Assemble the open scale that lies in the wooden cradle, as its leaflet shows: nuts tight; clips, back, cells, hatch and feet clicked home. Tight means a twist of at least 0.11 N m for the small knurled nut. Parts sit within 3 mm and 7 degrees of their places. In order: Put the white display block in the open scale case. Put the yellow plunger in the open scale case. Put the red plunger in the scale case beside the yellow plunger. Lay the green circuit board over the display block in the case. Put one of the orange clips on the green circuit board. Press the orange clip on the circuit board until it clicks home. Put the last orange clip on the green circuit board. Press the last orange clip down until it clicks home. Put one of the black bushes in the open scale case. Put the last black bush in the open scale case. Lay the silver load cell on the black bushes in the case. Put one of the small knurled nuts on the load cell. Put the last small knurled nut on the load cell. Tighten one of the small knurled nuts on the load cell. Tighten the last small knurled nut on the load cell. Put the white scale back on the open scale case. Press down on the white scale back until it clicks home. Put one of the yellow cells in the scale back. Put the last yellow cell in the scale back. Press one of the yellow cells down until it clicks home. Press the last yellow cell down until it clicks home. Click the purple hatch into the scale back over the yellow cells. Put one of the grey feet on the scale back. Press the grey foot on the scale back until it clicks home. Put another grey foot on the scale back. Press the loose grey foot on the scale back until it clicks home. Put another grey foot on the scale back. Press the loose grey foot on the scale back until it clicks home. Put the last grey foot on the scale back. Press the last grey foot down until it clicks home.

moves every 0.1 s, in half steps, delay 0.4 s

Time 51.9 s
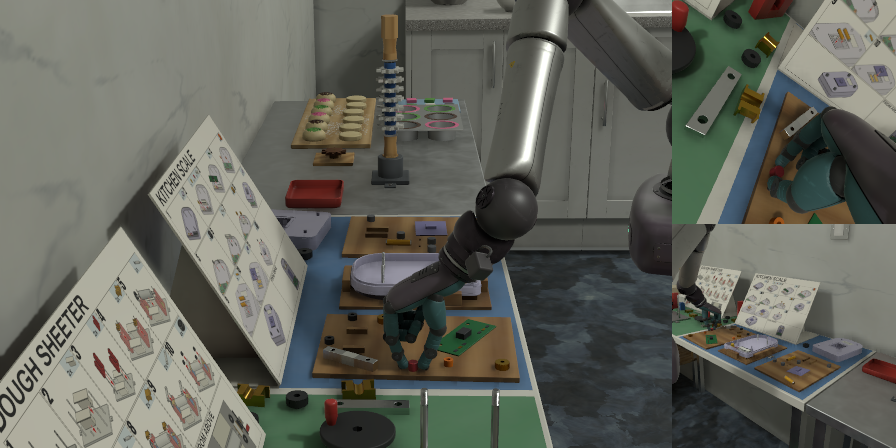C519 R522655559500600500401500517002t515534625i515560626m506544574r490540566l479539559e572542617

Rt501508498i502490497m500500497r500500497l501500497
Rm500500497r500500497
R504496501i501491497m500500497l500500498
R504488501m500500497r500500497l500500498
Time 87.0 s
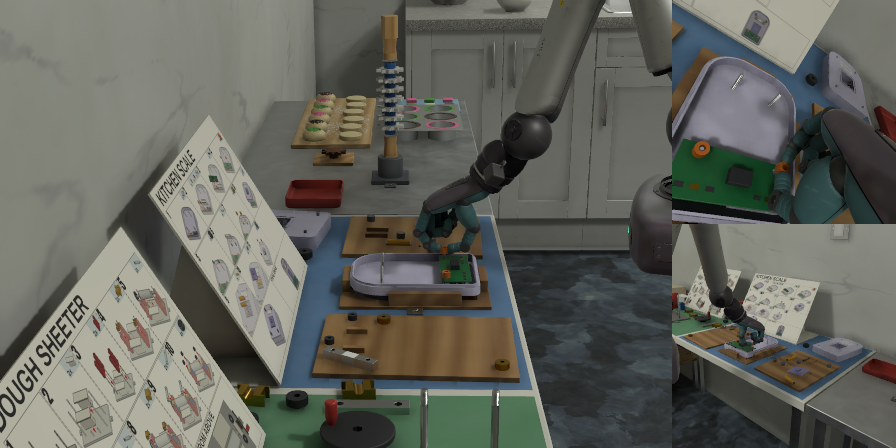C519 R539651643495600501405495532001t517534606i518557608m507544567r490542560l479540555e601520651

R502506500
R502506500
hold
R502502500
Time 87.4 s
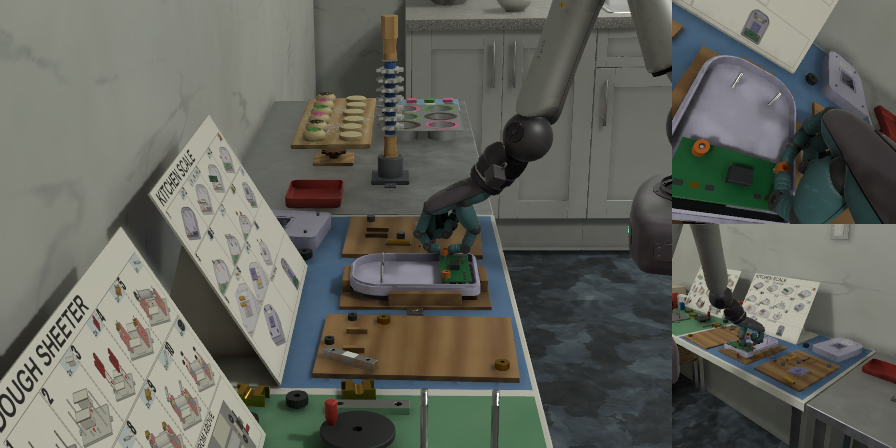C519 R539651643495600501405495532001t517534606i518557608m507544567r490542560l479540555e600520652

hold
hold
Rt500501500i500499499
Rt500500501i500499500
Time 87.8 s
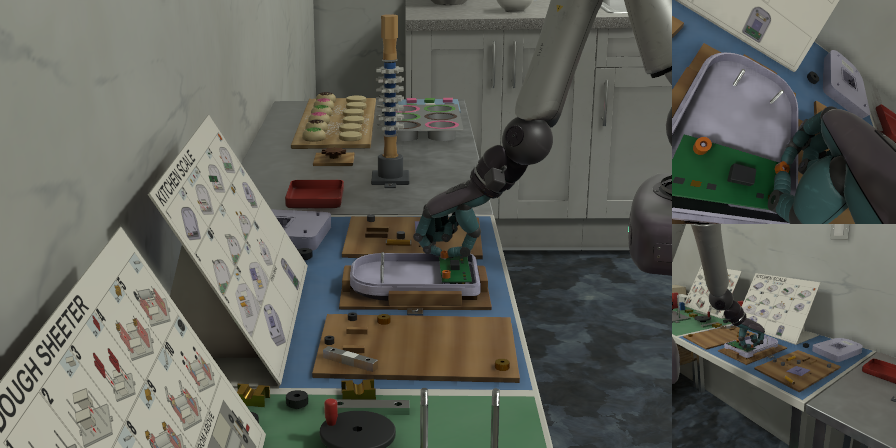C519 R539653643495600501405495532001t517534606i518557608m507544567r490542560l479540555e599521652

Rt500498500i500502500
Rt500495501i499504500
Rt500493501i499508500m500500502r500499502l500500501
Rt500496500i499507500r500498503l500500502
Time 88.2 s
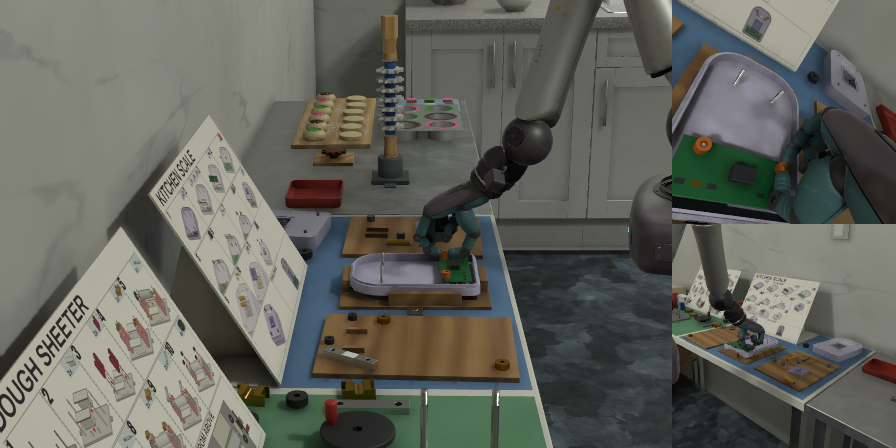C519 R539653643495600501405495532002t517534606i518557608m507544567r490542560l479540555e599521653

Rt500499499m500500505r500499504
Ri500501499r500499503l500500502
Rm500500504
Rr500500502l500500501
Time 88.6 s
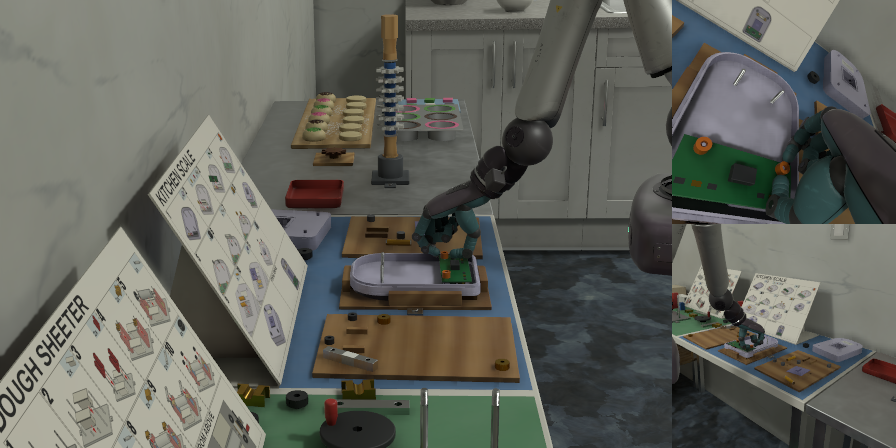C519 R539653643495600501405495532009t517529607i518562608m507544568r490542560l479540555e599521653

R502492500l501499502
R502486500
R502480502
R500480502
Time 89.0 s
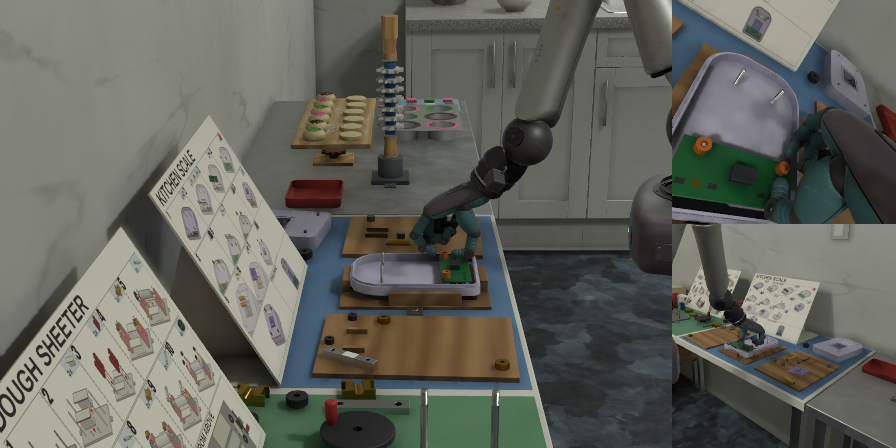C519 R539653643495600501405495532012t517528606i517566607m507544573r490540565l478540558e599521653

R491484505498498498500
R476490508497498493500
R472496510497498491500
R481500507
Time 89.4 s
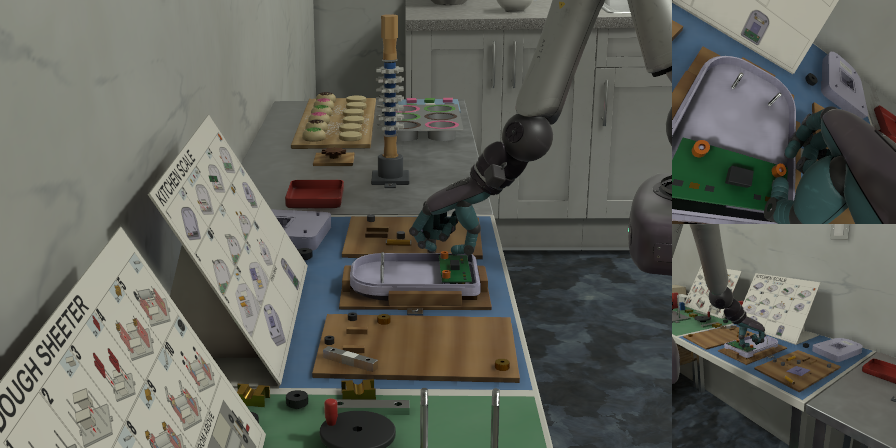C519 R539651643495600501405495532012t517528606i517566607m507544574r490540566l479539559e601520652

R491506503
R500510500
R502514500
R502516500
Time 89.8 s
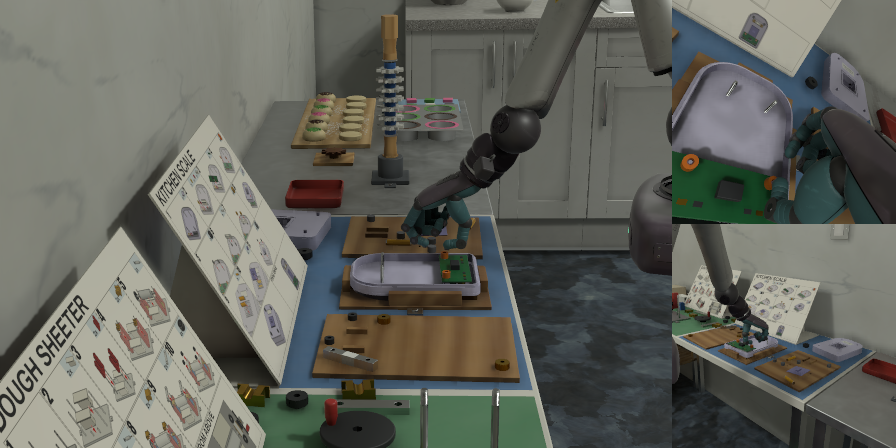C519 R536649644498600500405498531012t517528606i517566607m507544574r490540566l479539559e602519650

R502520500
R502524500
R502528500
R502532502t501498505
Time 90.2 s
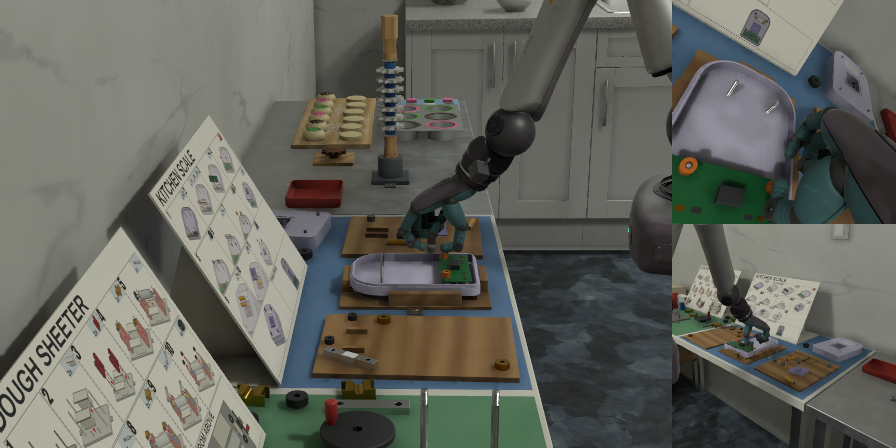C519 R535651644499600500405499531011t517528606i517566607m507544574r490540566l479539559e600520651

R500534502t501497506
Rt501496507
R498518502t501495509e484510501
R497498504t502494510
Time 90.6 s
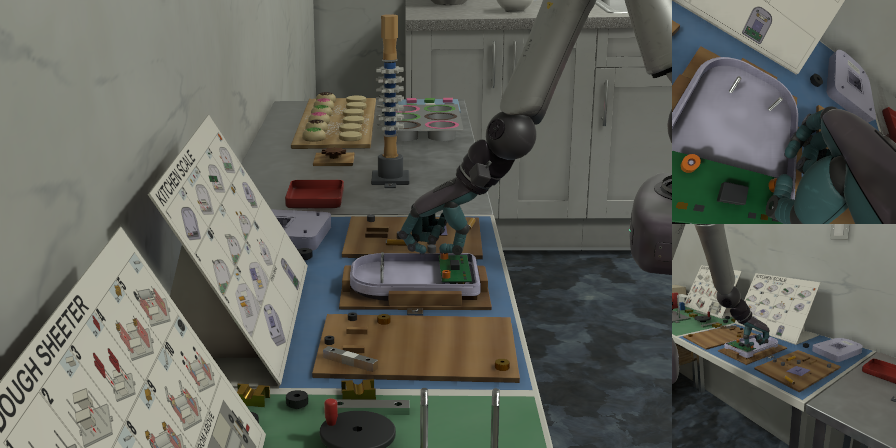C519 R536652644499600500405499530009t517531602i517566607m507544574r490540566l479539559e598521652

R498478502t502493510
R500464502t501493508
R504462501t501493505
R504470501t500498500
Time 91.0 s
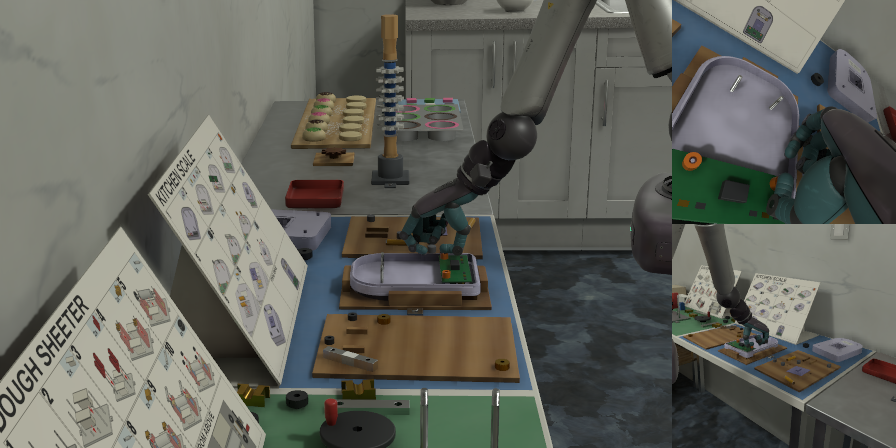C519 R536652644499600499405500530008t517531602i517566607m507544574r490540566l479539559e598521652

R502484498500500500500t499503496
Rt499504496
Rt499503497
R502498500
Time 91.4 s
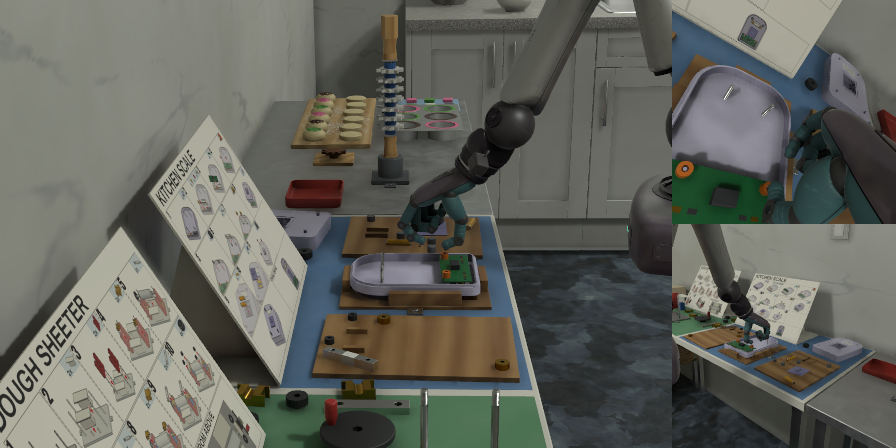C519 R535647645499600500405499531016t518524611i517566607m507544574r490540566l479539559e603518648

R500498498t500500499i500501500
R494498489500494500500
R480498473500488500500
R462500449500478500500
R445500426500468500500
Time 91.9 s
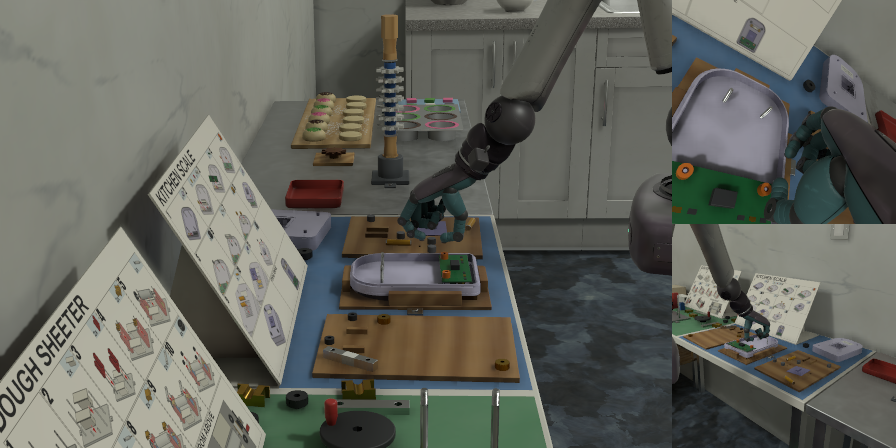C519 R535646644500600500405500531012t517528607i517566607m507544574r490540566l479539559e605517647

R432500408500460500500e456518471
R423498397500454500500
R420498392500454500500
R418498390500452500500
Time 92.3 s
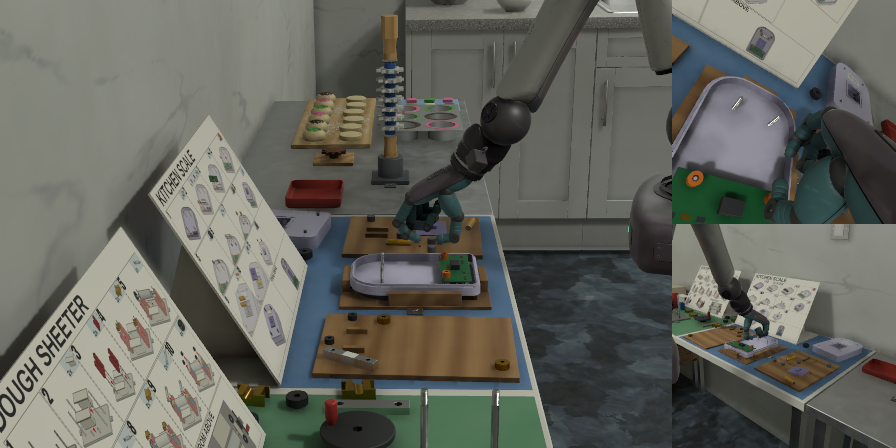C519 R532646641500600500403500525013t517527606i517567607m507544574r490540566l479539559e603518646

R418502390500452500500
R420508392500454502500
R430524406500460502500
R445538426500468502500
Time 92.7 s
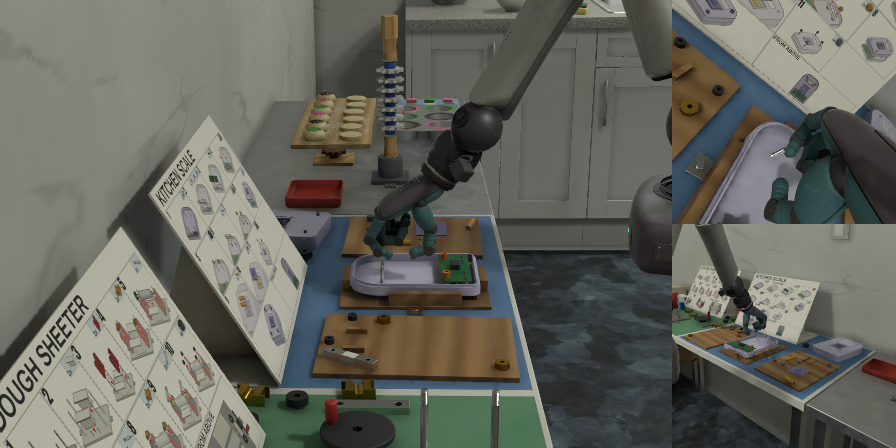C519 R520647624501600500400501501013t517527606i517567607m507544574r490540566l479539559e595521640

R466546456500480500500
R483542479
R495528493
R498512498
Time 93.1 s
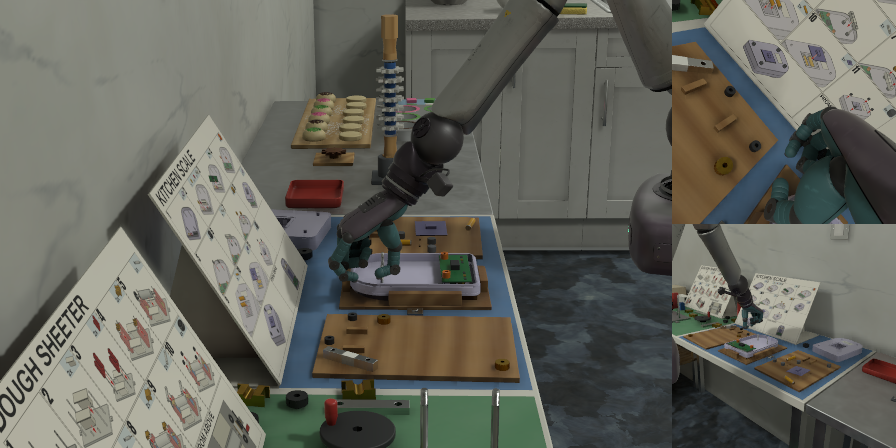C519 R506649606501600500403501474013t517527606i517567607m507544574r490540566l479539559e586528625

hold
hold
hold
hold
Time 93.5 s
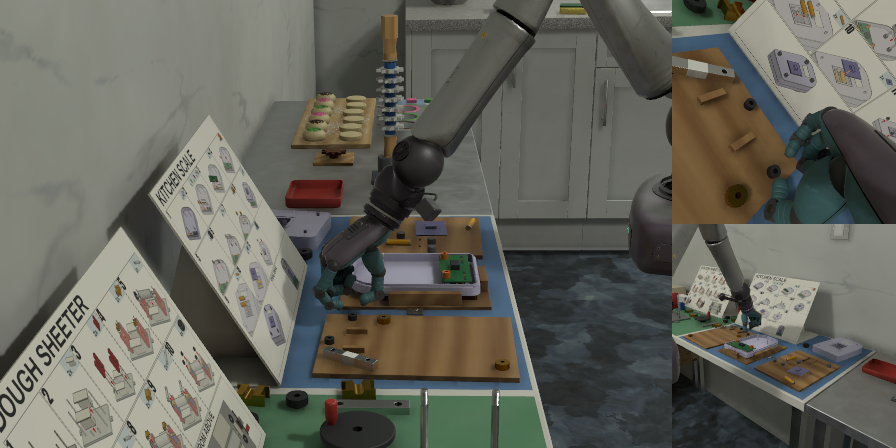C519 R502656601501600501406501466013t517527606i517567607m507544574r490540566l479539559e578534627

R504512503498498502500
R504522503e473522569
R503522505
R502514500
R502508498
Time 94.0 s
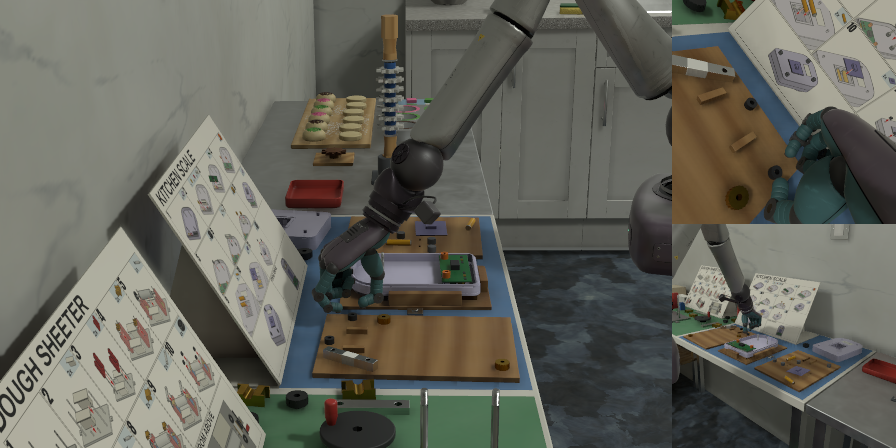C519 R501656601501600501406501466013t517527606i517567607m507544574r490540566l479539559e578534628

R502504500
hold
Ri500500501
hold
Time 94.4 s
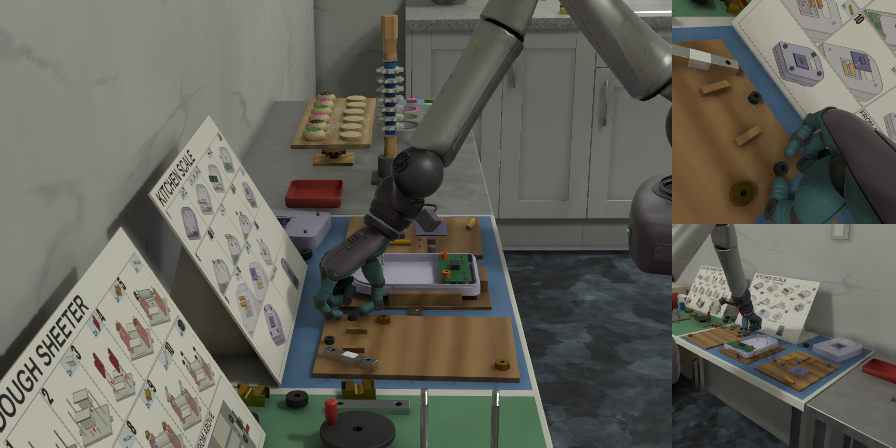C519 R501660601500600500406500465013t517527606i517567607m507544574r490540566l479539559e574537637

hold
Rt500505501i500496501
Rt500505500
Ri500495500
Rt500502500i500495500
Ri500495500
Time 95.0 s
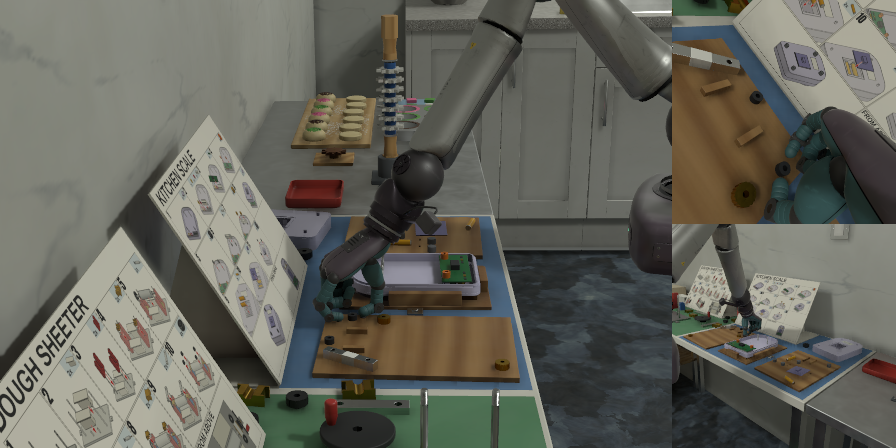C519 R501660601500600500406500465013t517527606i518566607m507544574r490540566l479539559e574538639

Rt500502500i500496500
Rt500499500i500500501
Rt500501499i500499499m500500499r500500499l500500499
Rt501502498i501497498m500500497r500500497l500500497
